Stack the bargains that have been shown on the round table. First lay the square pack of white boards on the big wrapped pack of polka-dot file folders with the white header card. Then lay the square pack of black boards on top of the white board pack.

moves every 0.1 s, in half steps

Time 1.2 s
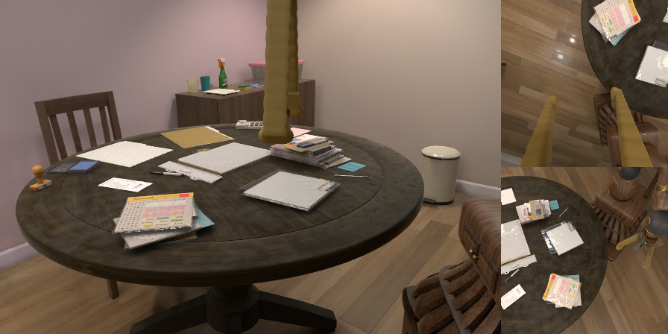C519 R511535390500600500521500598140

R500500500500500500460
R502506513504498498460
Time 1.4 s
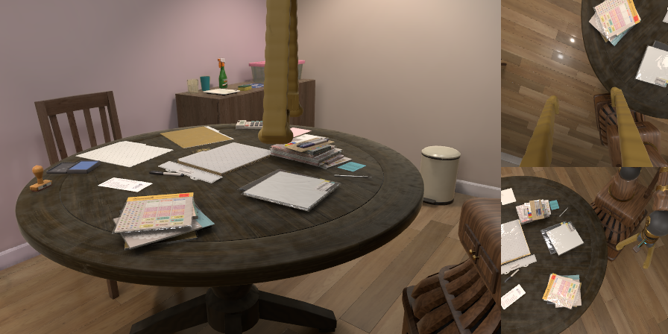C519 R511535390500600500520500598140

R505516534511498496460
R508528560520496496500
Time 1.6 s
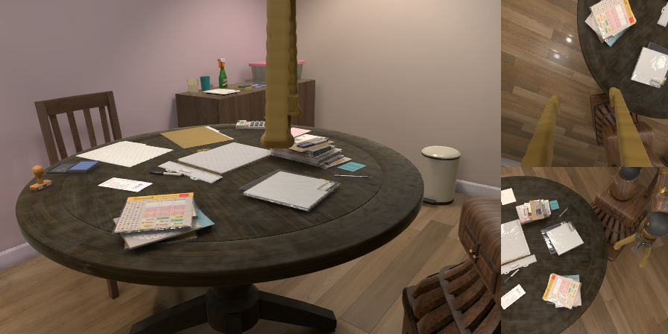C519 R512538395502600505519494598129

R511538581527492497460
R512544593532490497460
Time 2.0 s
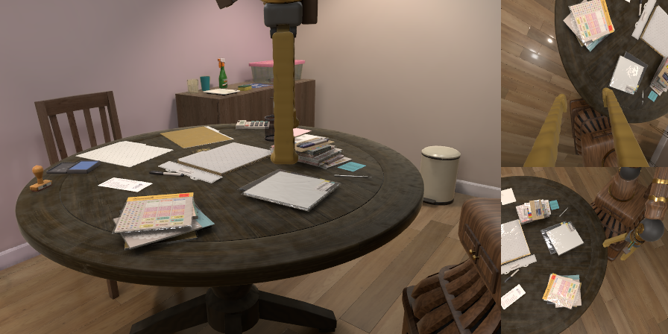C519 R514548416504596527512473595093

R512548601532490497460
R511548600531490498461
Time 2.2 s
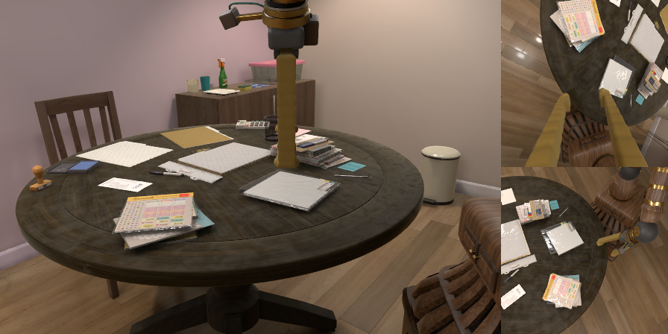C519 R516554427504593538508462592075

R512548601531488498500
R512546601530486500500
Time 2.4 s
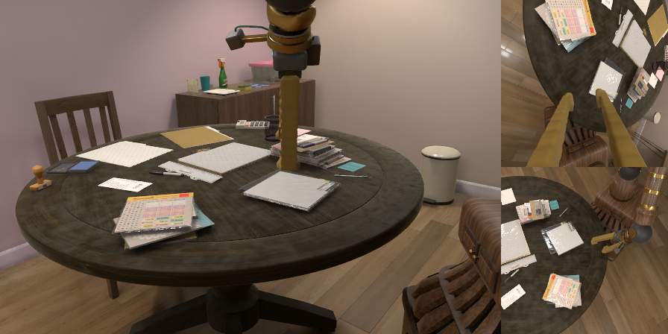C519 R517559438502588547503453588057

R512548598526486501500
R512548598523486501500
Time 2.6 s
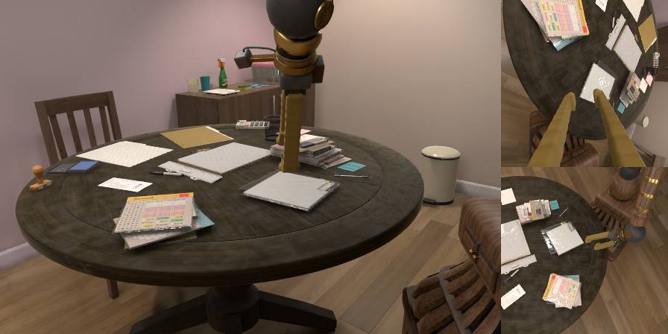C519 R518564449499584555499445584050

R511548600523484501500
R511548600520482502500
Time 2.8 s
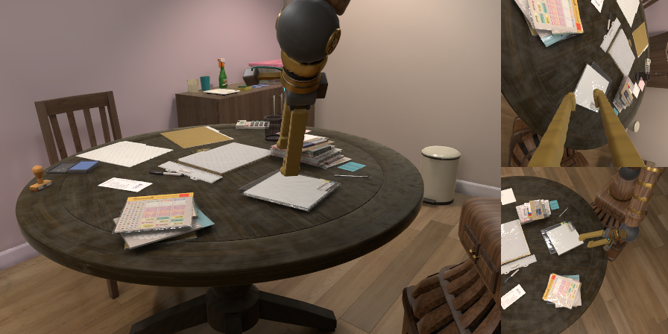C519 R519570460496579561494439579050

R510546597516480503500
R510548597513480503500
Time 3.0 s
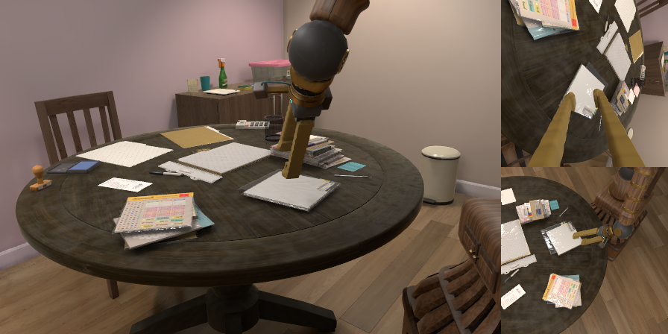C519 R521575471490576564488435575050

R510550597511482502500
R512550596511484502500
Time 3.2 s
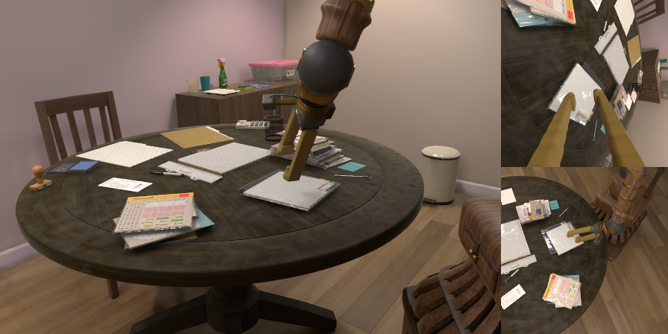C519 R522581482486574566484432572050

R512552596510484504500
R510552589506490502500
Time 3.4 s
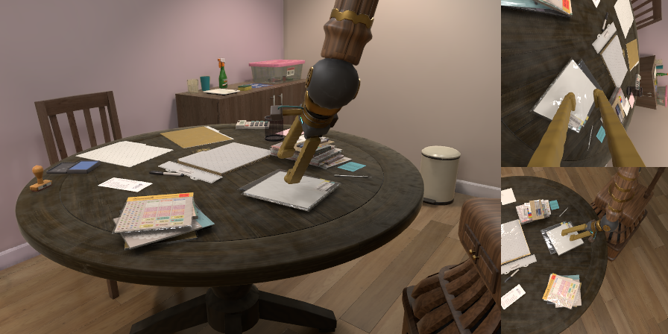C519 R523587492482572567481430569050

R511552579504496501500
R508546558
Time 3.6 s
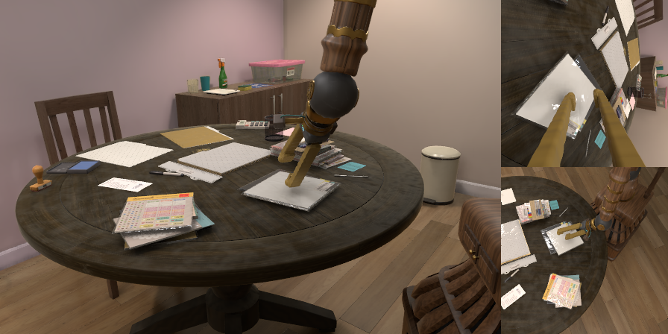C519 R524592500481571568480430568050

R503538530
R501526511
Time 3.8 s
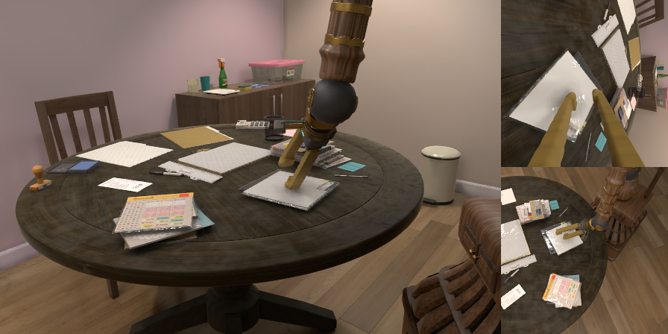C519 R524594502481571568480430568045

hold
hold
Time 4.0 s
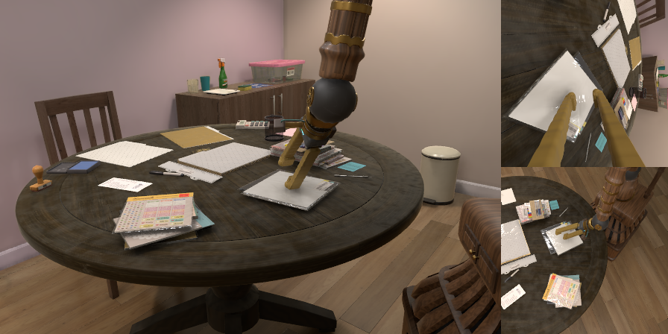C519 R524594502481572567480430569046

hold
R503512481503504500500
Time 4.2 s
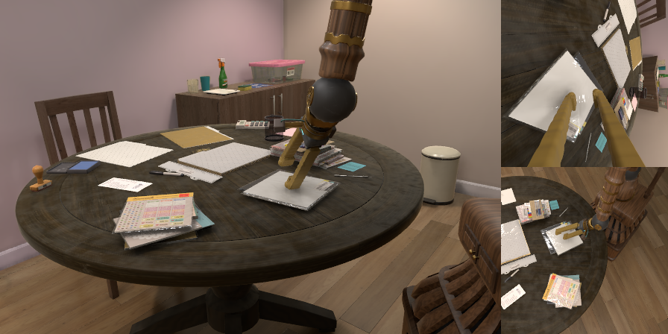C519 R524594502481572567481430569046

R503510460504508501500
R503508436504512501500
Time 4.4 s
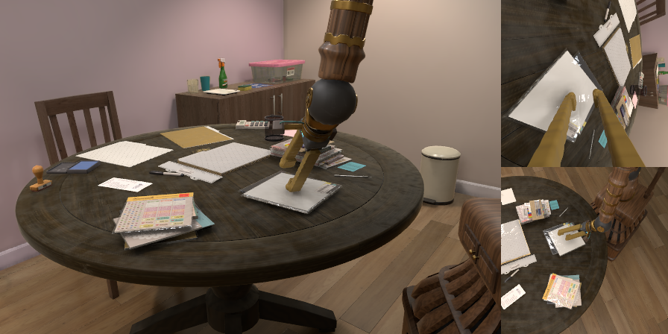C519 R525594497483571568483430569047

R503510418503516500500
R504512408502518501500
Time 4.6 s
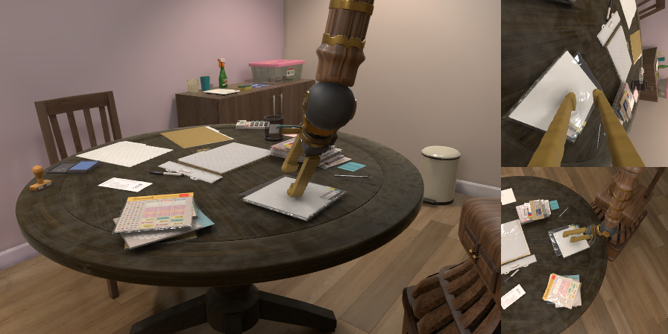C519 R525594487488571569487430570047

R505512403502520501500
R505516403502520501500
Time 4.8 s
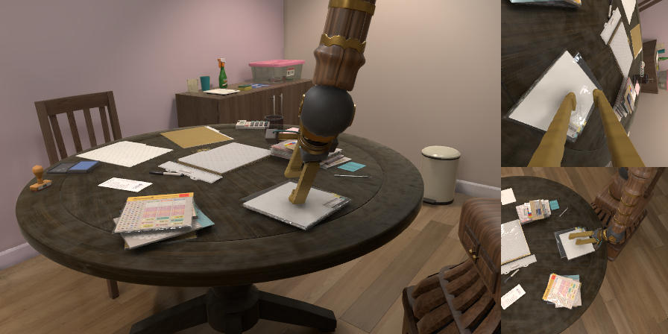C519 R526594476493571570493430571047

R504518402502520501500
R504522402500520500500
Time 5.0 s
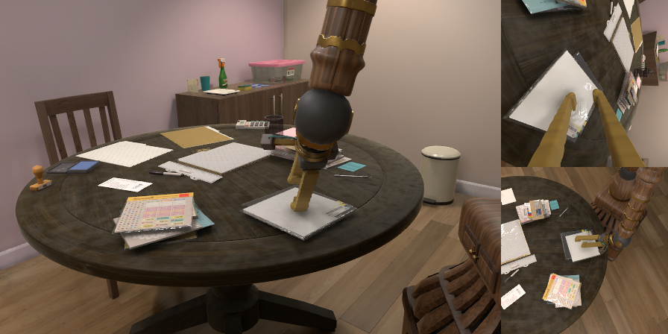C519 R526594466498571570498430571045

R504524402500520500500
R504524402503520500500
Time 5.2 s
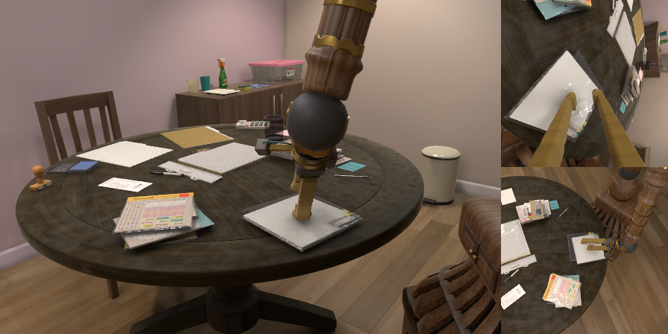C519 R527595455503572570503430572045

R504524402503520500500
R504524408503518500500
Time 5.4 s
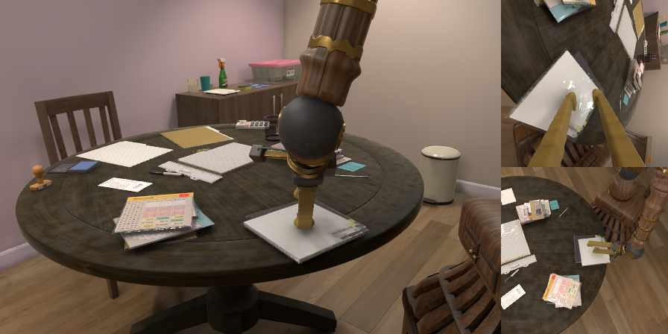C519 R527595444508572569508430571045

R505524416503518500500
R506524433503514500500
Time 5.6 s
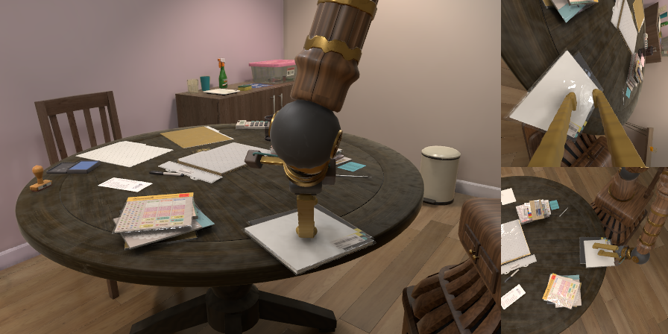C519 R527595435512572568513431571044

R504524450503510500500
R504524474
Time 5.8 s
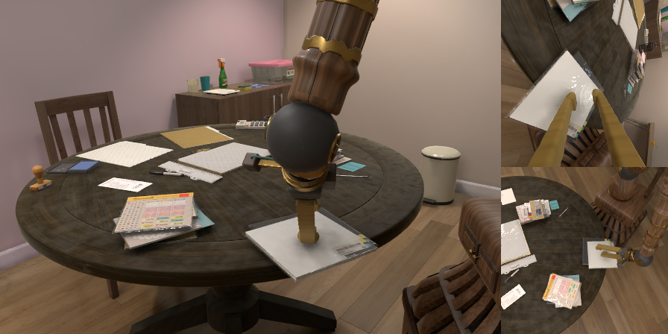C519 R528595431514572568515431571044

hold
hold
R504520493
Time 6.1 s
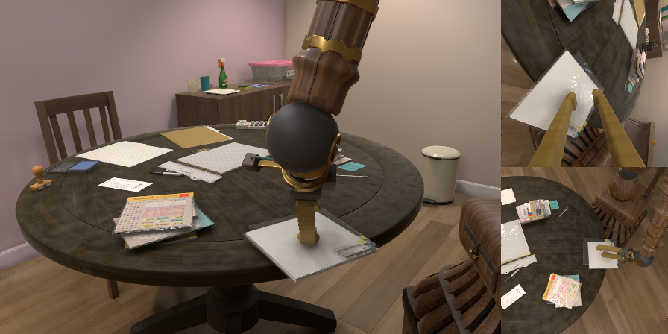C519 R528595431514572568515431571044

R508514485
R509512484
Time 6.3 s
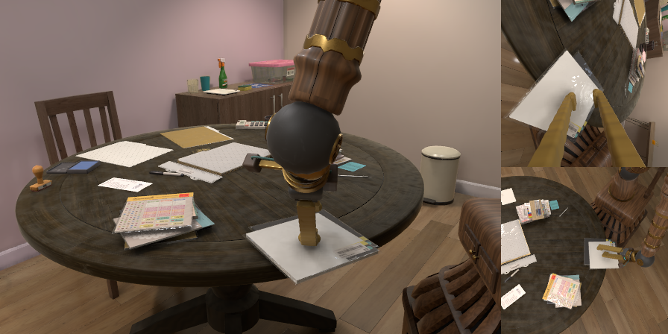C519 R528594429514572568515431571047

R509508487
R507508492
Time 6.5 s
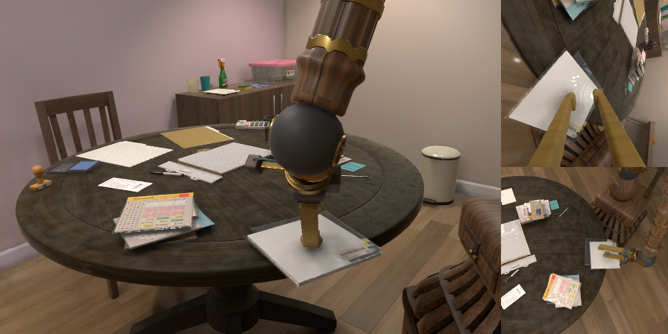C519 R529594428514572568515431570048

hold
hold
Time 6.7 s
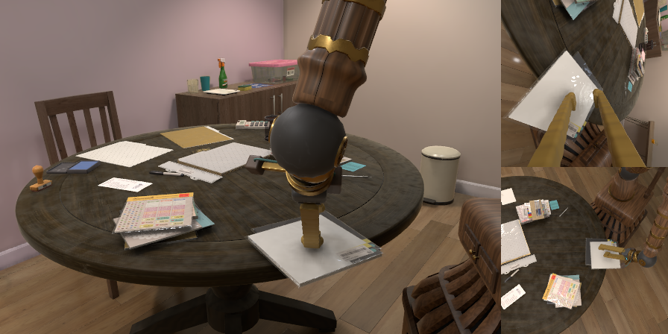C519 R529594427514572568515430570048

R506490490507500498500
R511474478513498498500
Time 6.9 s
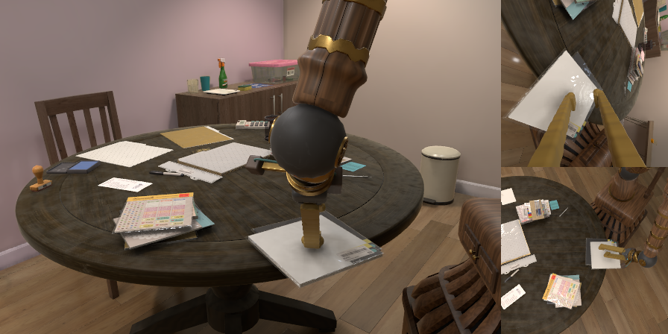C519 R530593427515571569515429569050

R515476465517488496500
R517488454522478496500
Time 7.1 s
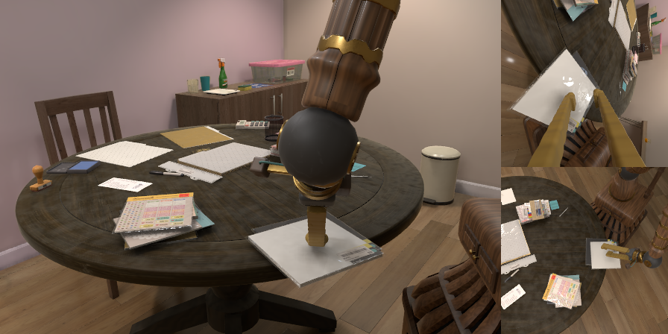C519 R531591423513566574511425565050

R519496448524474497500
R519498448523474499500
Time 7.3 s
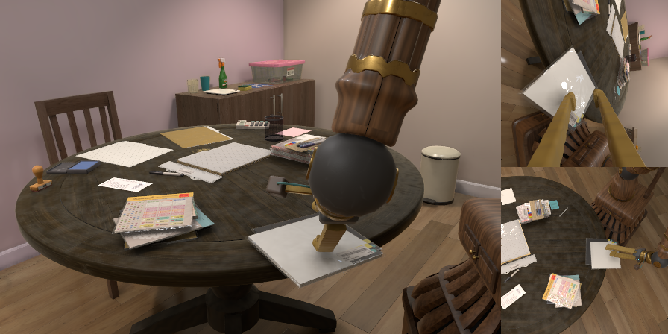C519 R533590417505559580504419559050

R519498448523474499500
R518500446524474500500
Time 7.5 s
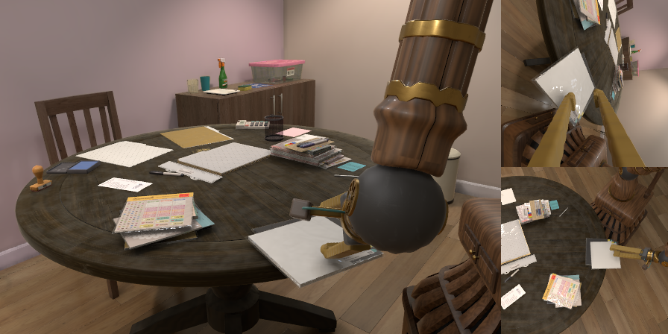C519 R535590411497552586498414552050

R518500446523474501500
R521500446521474503500
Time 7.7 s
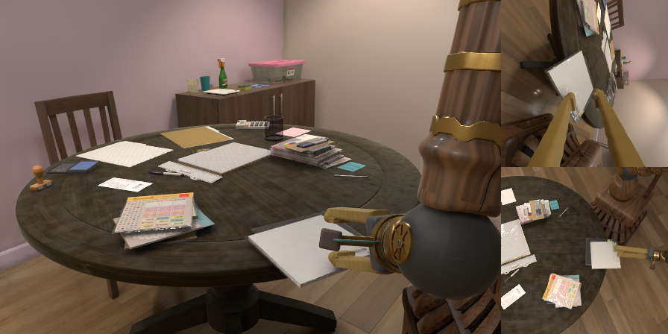C519 R537590405487544589494410543050

R521500446522474506500
R518502449522474506500
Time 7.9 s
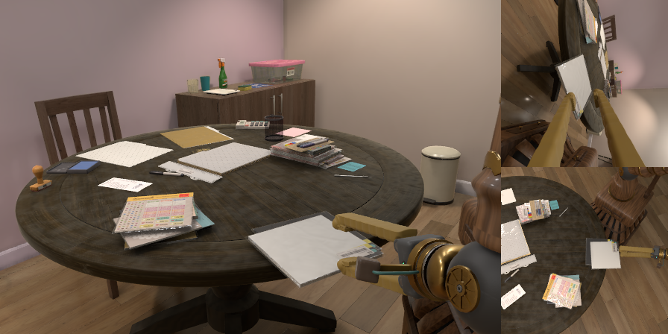C519 R540590399477536591492407535050

R516514455524478506500
R512530465527482508500
